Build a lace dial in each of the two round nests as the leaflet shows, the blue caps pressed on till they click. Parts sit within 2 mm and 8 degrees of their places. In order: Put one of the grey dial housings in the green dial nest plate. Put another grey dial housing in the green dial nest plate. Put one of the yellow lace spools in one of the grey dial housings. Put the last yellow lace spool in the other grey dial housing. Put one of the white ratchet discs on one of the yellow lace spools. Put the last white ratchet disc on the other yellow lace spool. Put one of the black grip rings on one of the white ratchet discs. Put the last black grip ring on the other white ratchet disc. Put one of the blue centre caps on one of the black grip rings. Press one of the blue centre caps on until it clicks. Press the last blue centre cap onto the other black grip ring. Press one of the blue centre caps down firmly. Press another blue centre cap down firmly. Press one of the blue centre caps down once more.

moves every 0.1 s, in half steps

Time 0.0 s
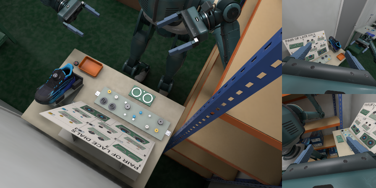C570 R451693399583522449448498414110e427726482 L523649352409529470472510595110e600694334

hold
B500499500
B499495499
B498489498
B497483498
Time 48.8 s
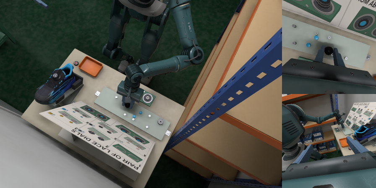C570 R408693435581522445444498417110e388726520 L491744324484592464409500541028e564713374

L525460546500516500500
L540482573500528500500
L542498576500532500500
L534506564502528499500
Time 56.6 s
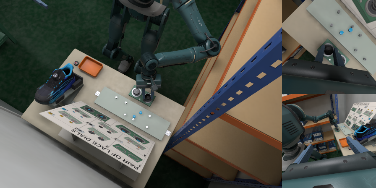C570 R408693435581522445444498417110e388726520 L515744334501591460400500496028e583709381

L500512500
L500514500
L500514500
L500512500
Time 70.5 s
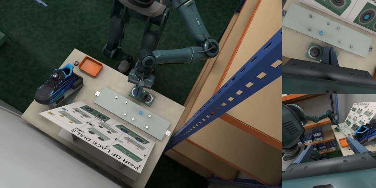C570 R408693435581522445444498417110e388726520 L503740332484588455406500534007e580709379

L519500413512490496500
L518504426512490496500
L513512449
L506520471
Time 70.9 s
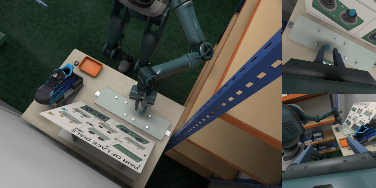C570 R408693435581522445444498417110e388726520 L506741316489592462404499527027e574708375

L503514488
L500506497
hold
hold
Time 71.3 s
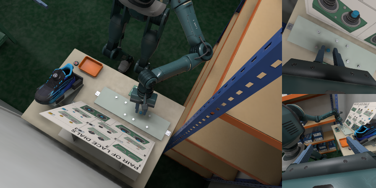C570 R408693435581522445444498417110e388726520 L506743315489592462404500528027e573709375

L498516501
L497530500
L497534500
L500524500
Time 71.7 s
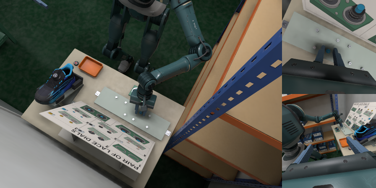C570 R408693435581522445444498417110e388726520 L506748315489592462404500528027e573710376

L500512500
L500504500
hold
L500500500500500500480
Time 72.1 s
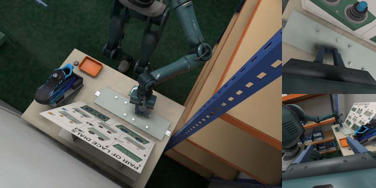C570 R408693435581522445444498417110e388726520 L506749315489592462404500527027e573711377

hold
hold
hold
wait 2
L500492500
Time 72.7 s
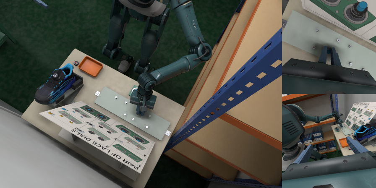C570 R408693435581522445444498417110e388726520 L506749315489592462404500527013e573711377

L501482502
L503462505
L509450516
L521460546500498500500
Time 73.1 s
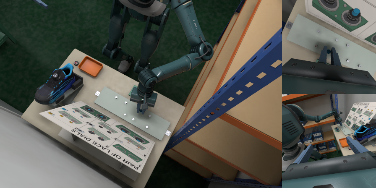C570 R408693435581522445444498417110e388726520 L507742316489592461404500527013e575708376

L535482576502496499500
L536498578
L530506562502498499500
L518514539
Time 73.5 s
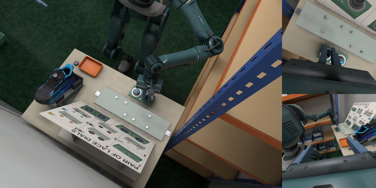C570 R408693435581522445444498417110e388726520 L513740331490592461403500525013e586704381

L510520520
L503516508
hold
hold
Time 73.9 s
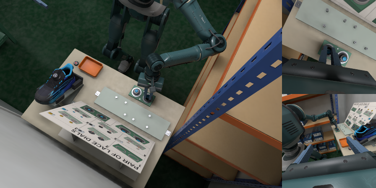C570 R408693435581522445444498417110e388726520 L515743333490592462403501525013e588704383

hold
L500502500
L500504500
L500506500
L500506500
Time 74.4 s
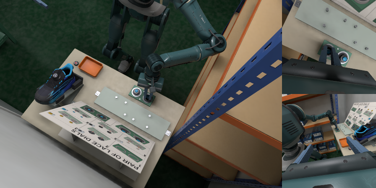C570 R408693435581522445444498417110e388726520 L515744333490592461403501525013e588704383

L500508500
L500508500
L500506500
hold
hold
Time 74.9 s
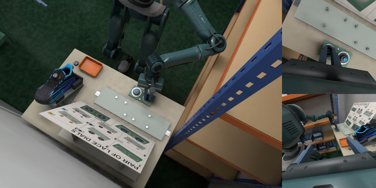C570 R408693435581522445444498417110e388726520 L515745333490592461403501525013e588705383

L500502500500500500512
hold
hold
hold
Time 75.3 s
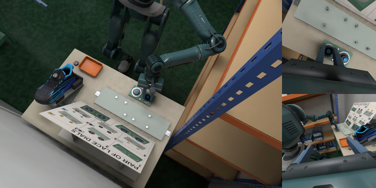C570 R408693435581522445444498417110e388726520 L515745333490592461403501525025e588705383

L500494500
L500484500
L500480500
L499488498
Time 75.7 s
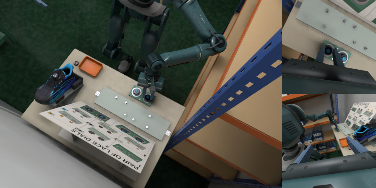C570 R408693435581522445444498417110e388726520 L515742333490592461403501525025e588704383

hold
hold
hold
L500500500500500500475
hold
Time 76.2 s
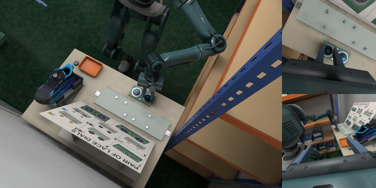C570 R408693435581522445444498417110e388726520 L515742333490592461403501525023e588704383

hold
hold
hold
hold
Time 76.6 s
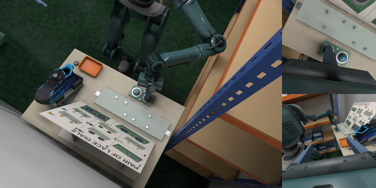C570 R408693435581522445444498417110e388726520 L515742333490592461403501525000e588704383

L500504500
L500510500
L500512500
hold
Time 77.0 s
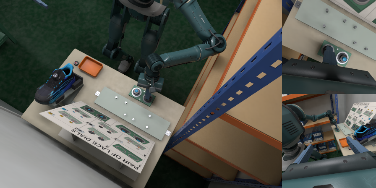C570 R408693435581522445444498417110e388726520 L514743333490592461403500525000e588704383

L500506500
hold
hold
L500510500
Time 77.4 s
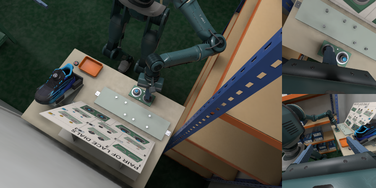C570 R408693435581522445444498417110e388726520 L514743333490592461403501525000e588704383

L500516500
L500524500
L500530500
L501530502503500500500
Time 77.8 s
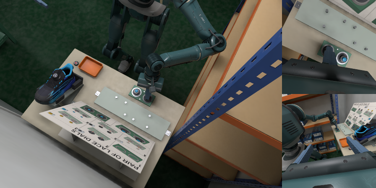C570 R408693436581522445444498417110e388726520 L514743333490591460403500525000e588705383

hold
hold
hold
L501536502
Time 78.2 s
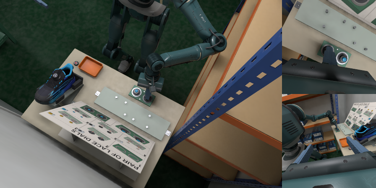C570 R408693436581522445444498417110e388726520 L514743333489591459403500525000e588704383

L501542502
hold
hold
hold
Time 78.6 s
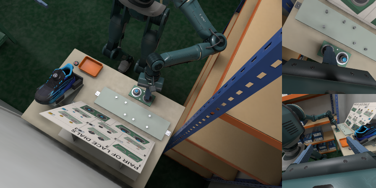C570 R408693436581522445444498417110e388726520 L514743333489590459403500525000e589704384

L501520502
L503500500509500496500
L501494502521500495500
L502494506530500493500
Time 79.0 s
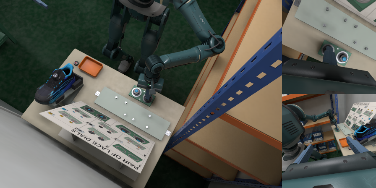C570 R408693435581522445444498417110e388726520 L515743333491594468403500525000e587705382

L500498507534500493500
L503502508535500490500
L503506508536500489500
L502508506533500491500e464498477
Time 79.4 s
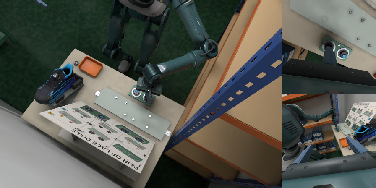C570 R408693435581522445444498417110e388726520 L515743335498600494403500525000e579706377

L500508503521500495500e482492486
L501508502e495490493
Le502494499
hold
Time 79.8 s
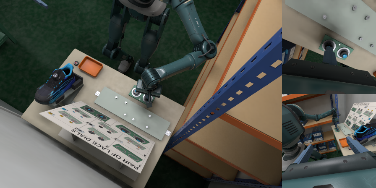C570 R408693435581522445444498417110e388725520 L515744335500600500403500525000e576704375

L500504500
hold
hold
L500508500
L500510500
L500514500
L500518500
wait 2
L500522500
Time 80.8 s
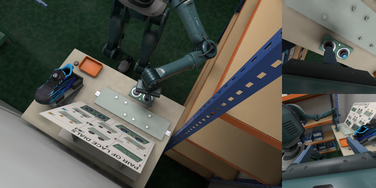C570 R408693436581522445444498417110e388726520 L515744335499600499403500525000e577704375

L500528500
L501532502
L501536502
hold
hold
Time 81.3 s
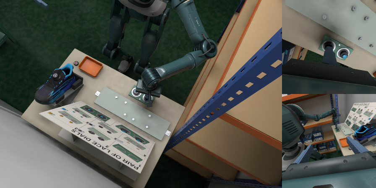C570 R408693436581522445444498417110e388726520 L515744335499600498403499525000e577705375

L501518502
L501500502
L501494502
L500492500500500500527
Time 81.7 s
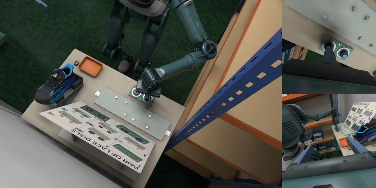C570 R408693435581522445444498417110e388726520 L515744335500600500403500525000e576704375

L500492500
hold
hold
hold
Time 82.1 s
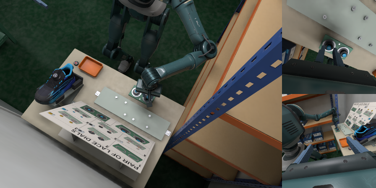C570 R408693435581522445444498417110e388726520 L515743335500600500403500525027e576704375

hold
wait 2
L500508500
L500516500
L500516500
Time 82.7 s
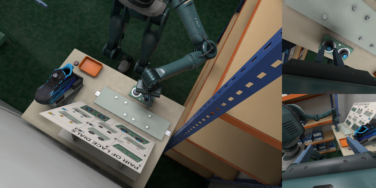C570 R408693435581522445444498417110e388726520 L515745335500600500403500525027e577704375

L500510500
hold
L500502500
L500502500500500500480
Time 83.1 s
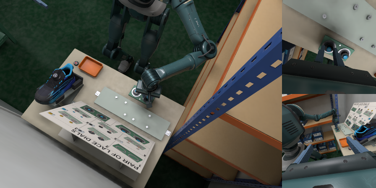C570 R408693435581522445444498417110e388726520 L515746335500600500403500525027e577705375

hold
L500500500
hold
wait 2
L499496498
